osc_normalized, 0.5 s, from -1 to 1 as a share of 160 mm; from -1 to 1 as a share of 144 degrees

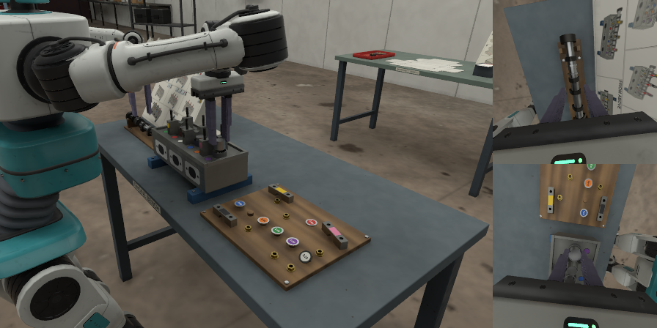R 415 -184 149, 0 0 -100, -99 15 0, 30. L 494 345 85, 0 0 -100, 99 -15 0, 45. Base. Camera -178 -865 504, 65 63 -43, 70 -71 1

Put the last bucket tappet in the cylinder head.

[0.000, 0.010, -0.056, 0.000, 0.000, 0.000, 1.00, 0.000, 0.000, 0.000, 0.000, 0.000, 0.000, 0.29, 0.000, 0.000, 0.000]
